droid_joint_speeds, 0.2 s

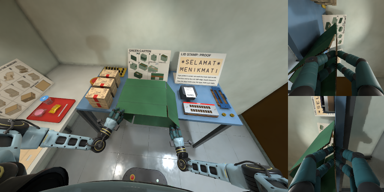R joints 24 39 -100 78 -83 -73 -36, 437 -172 -1, 98 22 0, 0 0 -100, 0, tips 19 -10 129, 19 3 129, -19 4 129, -19 -10 130. L joints 55 61 -121 115 -72 -70 -46, 451 190 142, 96 -30 0, 1 0 100, 0, tips 18 8 127, 19 -6 128, -19 -6 128, -19 8 128. Torso joints 772. Base. Head 6 49. Camera 131 8 670, 65 6 -75, 10 -100 0

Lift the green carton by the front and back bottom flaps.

[-0.03, -0.28, 0.09, 0.01, 0.10, 0.04, -0.32, 1.00, 0.000, 0.000, 0.000, 0.000, 0.000, 0.000, 0.000, 0.000, 0.000, 0.000, 0.000, 0.000, 0.02, -0.21, 0.22, 0.40, 0.47, -0.12, -0.62, 1.00, 0.000, 0.000, 0.000, 0.000, 0.000, 0.000, 0.000, 0.000, 0.000, 0.000, 0.000, 0.000, 0.000, 0.000, 0.000, 0.00, 0.00, 0.00]
